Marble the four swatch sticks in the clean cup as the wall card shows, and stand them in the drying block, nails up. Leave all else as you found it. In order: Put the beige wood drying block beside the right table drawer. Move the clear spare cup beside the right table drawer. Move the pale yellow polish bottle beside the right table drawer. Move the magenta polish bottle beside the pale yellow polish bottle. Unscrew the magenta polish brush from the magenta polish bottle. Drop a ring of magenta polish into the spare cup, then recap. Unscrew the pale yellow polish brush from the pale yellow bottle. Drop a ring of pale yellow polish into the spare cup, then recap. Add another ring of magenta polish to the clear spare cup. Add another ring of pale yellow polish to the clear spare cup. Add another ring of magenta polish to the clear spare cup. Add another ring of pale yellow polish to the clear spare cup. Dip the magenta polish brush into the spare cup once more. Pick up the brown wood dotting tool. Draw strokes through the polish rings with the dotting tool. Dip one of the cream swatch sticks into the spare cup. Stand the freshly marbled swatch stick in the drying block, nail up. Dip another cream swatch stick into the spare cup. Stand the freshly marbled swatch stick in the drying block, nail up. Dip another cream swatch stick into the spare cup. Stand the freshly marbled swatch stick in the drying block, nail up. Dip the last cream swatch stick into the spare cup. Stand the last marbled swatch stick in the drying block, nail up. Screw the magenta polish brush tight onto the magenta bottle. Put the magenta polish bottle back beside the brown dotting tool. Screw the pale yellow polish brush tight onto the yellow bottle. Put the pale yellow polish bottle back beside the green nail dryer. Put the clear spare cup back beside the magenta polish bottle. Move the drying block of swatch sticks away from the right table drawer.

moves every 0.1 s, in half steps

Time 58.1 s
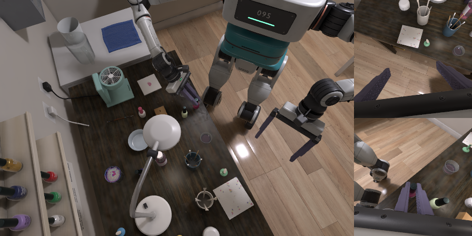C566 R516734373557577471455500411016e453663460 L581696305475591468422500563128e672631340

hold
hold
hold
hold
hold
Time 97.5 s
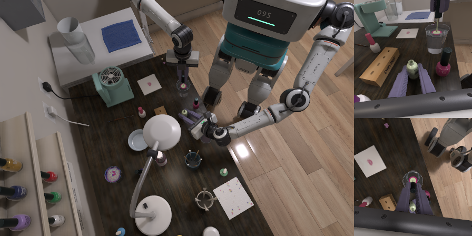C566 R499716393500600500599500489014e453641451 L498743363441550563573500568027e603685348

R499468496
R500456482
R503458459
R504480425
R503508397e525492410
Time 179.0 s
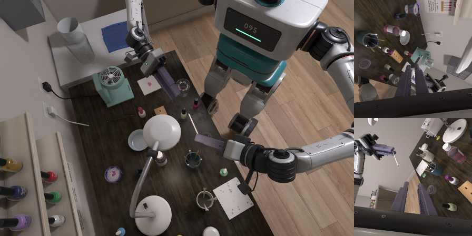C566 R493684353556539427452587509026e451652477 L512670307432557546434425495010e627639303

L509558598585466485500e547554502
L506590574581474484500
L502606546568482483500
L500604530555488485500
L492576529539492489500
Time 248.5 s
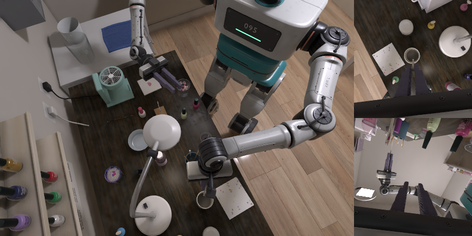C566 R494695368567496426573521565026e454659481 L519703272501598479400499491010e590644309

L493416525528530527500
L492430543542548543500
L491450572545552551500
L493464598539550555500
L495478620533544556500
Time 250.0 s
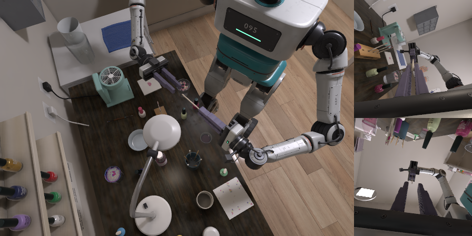C566 R494695368567496426573521565026e454659481 L515694344432504573512402517010e632695320

L483508522
L491502511
hold
hold
hold
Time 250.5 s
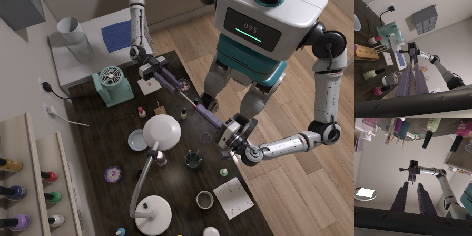C566 R494695368567496426573521565026e454659481 L513694346432504573513402517010e630697321

L493500507
L486502514
L480502521
L479502523
L482500518
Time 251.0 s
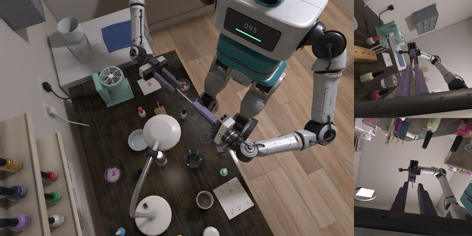C566 R494695368567496426573521565026e454659481 L509694350432504573513402517010e627698321

L488500514
hold
hold
hold
R500500500500500500474 L500500500
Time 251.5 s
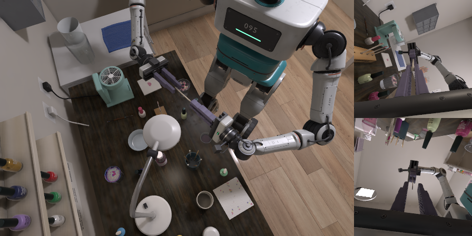C566 R494695368567496426573521565026e454659481 L508694352432504573513402517010e626698321

hold
hold
hold
hold
hold
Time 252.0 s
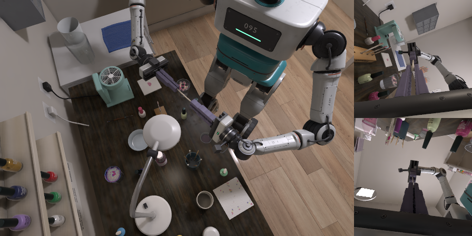C566 R494695368567496426573521565001e454659481 L508694352432504573513402517010e626698321

hold
hold
hold
hold
L500500500500500500517
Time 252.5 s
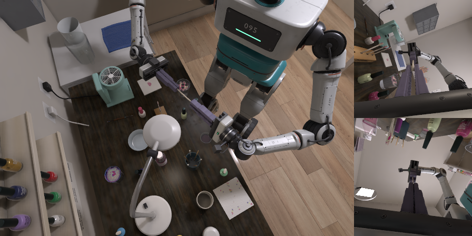C566 R494695368567496426573521565001e454659481 L508694352432504573512402517010e626698321

hold
hold
hold
hold
hold
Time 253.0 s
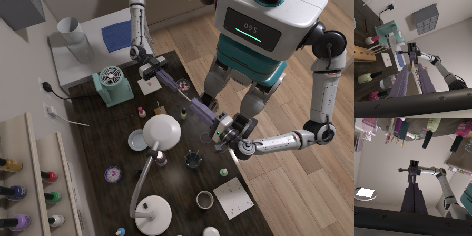C566 R494695368567496426573521565001e454659481 L508694352432504573512402517027e626698321

R493500507 L503500496
R484500518 L509500491
R474498532497498508500 L516500484
R467492545495492521500 L521498477
R474482546487484542500 L521498477
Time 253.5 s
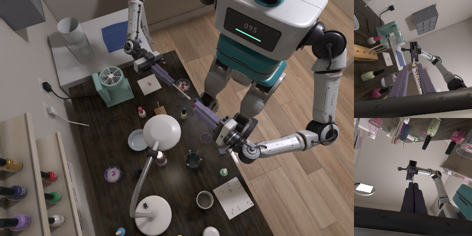C566 R488694376570502429567531567001e455656486 L512694348432504573512402517027e629697321

R490470534480474567500 L516500482
R505472526476464578500 L509500489
R507484523474456578500
R505498526473450574500 L500500500
R505506526473444570500
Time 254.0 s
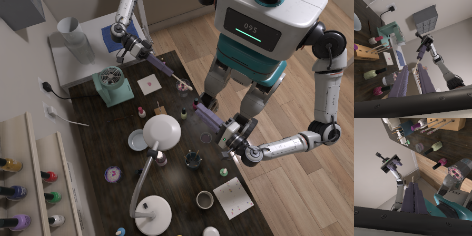C566 R488690383579541454501574567001e455651487 L513694346432504573512402517027e630697320

R503512526475440568500
R501514526475438568500
R500512528476434562500
R500510528479428553500e482486454
R497520525483436542500e484486456
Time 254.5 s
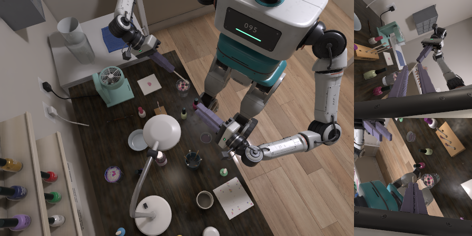C566 R488693390563576485428565525001e451649476 L513694346432504573513402517027e630696321

R498538516490454530500
R499544510496472515500
R501536504
R500524502
R500510502500502500500
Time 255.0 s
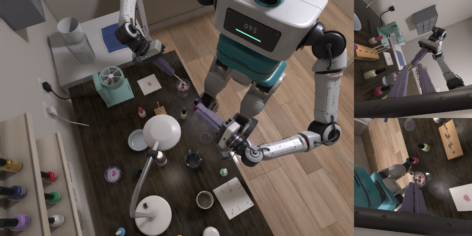C566 R488702392557582494419558510001e450649472 L513694346432504573512402517027e630697320

hold
hold
hold
R500512498 L490494503507496489493
R500524498 L477488509515488476500
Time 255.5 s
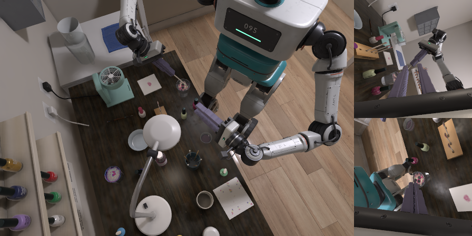C566 R488704392557582493419558510001e450650472 L512693346431505572506401514027e630696320

R500530500 L461482513527480460500
R500526500 L450476517535472445500
R502522500 L446472519537470441500e492430453
R502518500 L450474519537470443500e479412448
R502518500 L452478516537470443500
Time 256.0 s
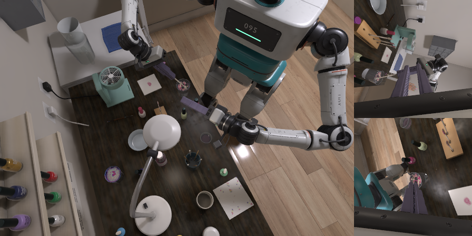C566 R488710392557582493419558510001e450651472 L499687351421522557459411478020e628682310

R502518500 L454478516537470445500
R502518500 L456478518535472445500
R502516500 L460480517533474447500
R502516500 L464482515530476454500
L473486512522482465500
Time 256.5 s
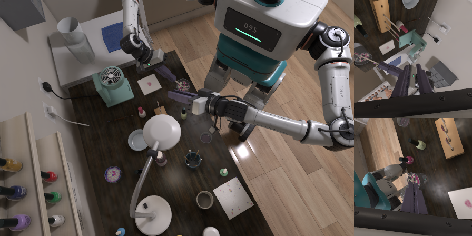C566 R489714392557582493419558510001e450652471 L487682356423543548436449443020e613655303

R502500500 L485492508513488478500
R500484500 L494496503507494489500
R500468500 L498498500
R500450500
R500438498498500500500
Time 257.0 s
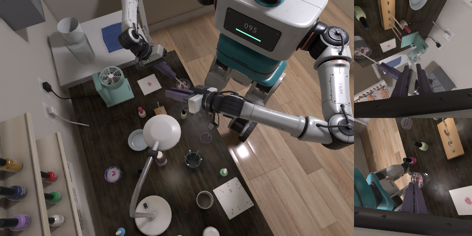C566 R489706392557582493419558510001e450651472 L486681356425546547434456439020e609649303

R496434486491504495500
R490440471480510484500
R481460444462522471500
R471476419446532459500
R464482410438536454500
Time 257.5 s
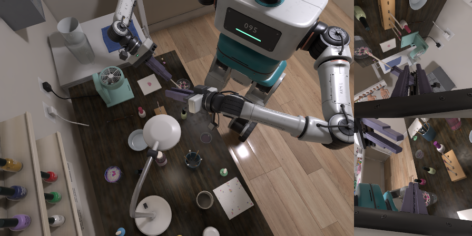C566 R484694378570558458437577501001e452651479 L486681357425546547434456439020e609649303

R458484413438538456500
R460488425446534461500
R464490438456530469500
R474494457467522478500
R484496474480514486500
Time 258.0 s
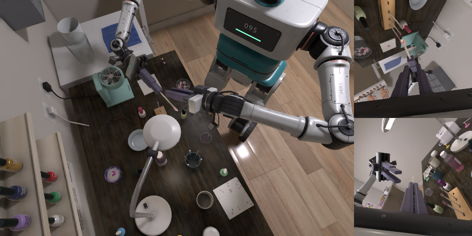C566 R476691362566515427458589480001e453659480 L486681356425546547434456439020e609649303

R492498487491506493500
hold
R500500500500502500500
hold
hold
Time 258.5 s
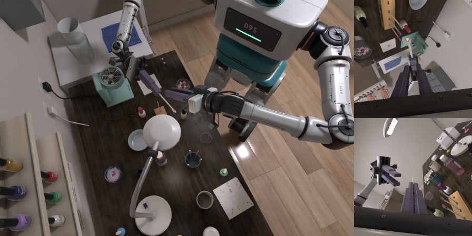C566 R475691361564510424460589478001e454660480 L486681357425546547434456439020e609649303

L496510499
L491520495
L487530494
L485536492
L485538492
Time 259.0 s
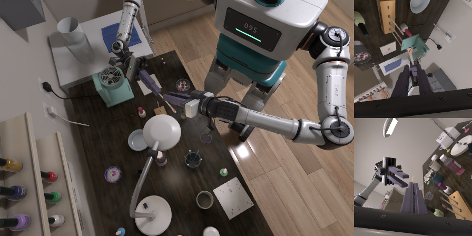C566 R475691361564510424460589478001e454660480 L484687355425546548434456439020e607653303

L485534490
L487526494
L492518497
L496508497500500500500
L500504498
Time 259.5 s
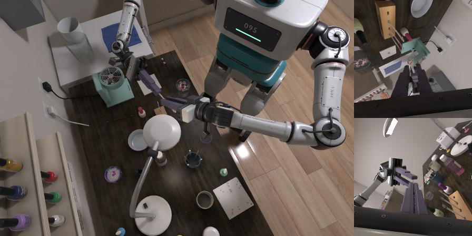C566 R475691361564510424460589478001e454660480 L481693354425546548434456439020e604658304

hold
L500500500500500500480
hold
hold
hold
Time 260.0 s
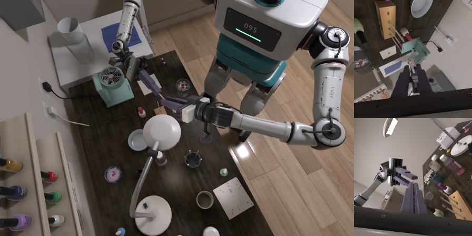C566 R475691361564510424460589478001e454660480 L481693354425546548434456439009e604658305

hold
hold
hold
hold
R500500500500500500517
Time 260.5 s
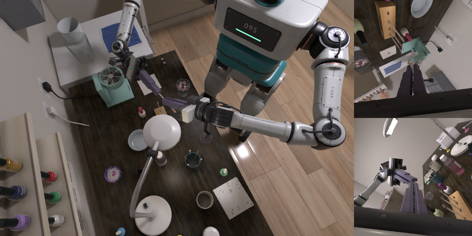C566 R475691361564510424460589478001e454660480 L481693354425546548434456439005e604658305

hold
hold
hold
hold
hold
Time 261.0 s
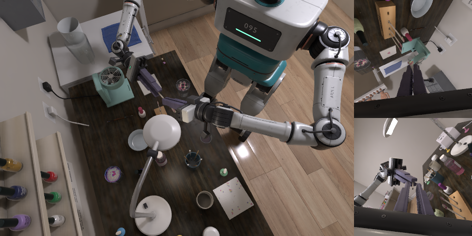C566 R475691361564510424460589478018e454660480 L481693354425546548434456439005e604658305

L505500493
L516502482
L528506470494502501500
L537514459480506505500
L532526464459514509500
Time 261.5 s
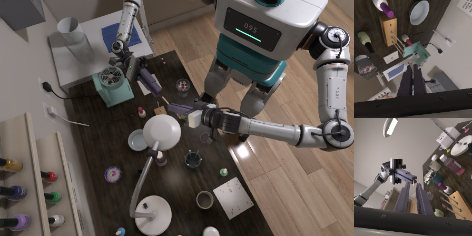C566 R475691361564510424460589478018e454660480 L487695346425549545434448446005e611659303

L516534484435524512500
L504538499417530513500
L501538504413532513500
L500538502415536511500
L502538502416538505500
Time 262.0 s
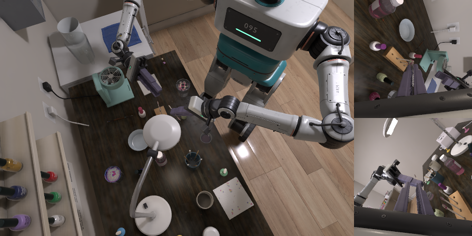C566 R475691361564510424460589478018e454660480 L489706346429567522436426519005e606648303

L502536502415540499500
L502536502417544497500e440458520
Re498494496 L502536502420546490500e435452527
L502536500422546486500e430450533
L494534499427544483500
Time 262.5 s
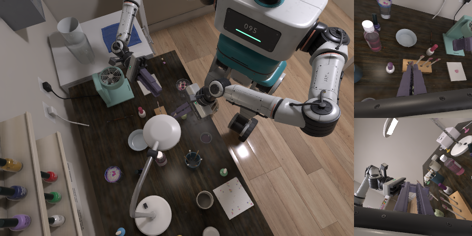C566 R475691361564510424460589478018e453659480 L489716346438579494456472586005e590637309

L479532495437540484500
L462528489456528488500
L450524484479512495500
L458522487
L479522493
